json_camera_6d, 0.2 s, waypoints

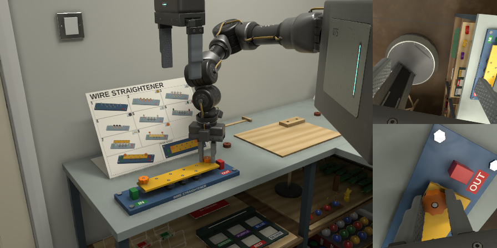R 69 115 1158, 3 94 33, 95 8 -29, 28. L -12 -105 631, 3 94 34, -43 -30 85, 110. Base. Camera 554, -3 -94 -33
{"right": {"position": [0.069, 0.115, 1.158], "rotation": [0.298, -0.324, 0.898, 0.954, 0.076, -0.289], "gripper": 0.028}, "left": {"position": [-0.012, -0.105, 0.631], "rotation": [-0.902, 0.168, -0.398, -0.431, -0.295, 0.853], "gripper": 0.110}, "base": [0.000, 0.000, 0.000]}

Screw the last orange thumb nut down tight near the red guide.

{"right": {"position": [0.070, 0.114, 1.158], "rotation": [0.723, -0.246, 0.646, 0.691, 0.224, -0.688], "gripper": 0.018}, "left": {"position": [-0.011, -0.105, 0.631], "rotation": [-0.902, 0.167, -0.398, -0.431, -0.295, 0.853], "gripper": 0.110}, "base": [0.000, 0.000, 0.000]}
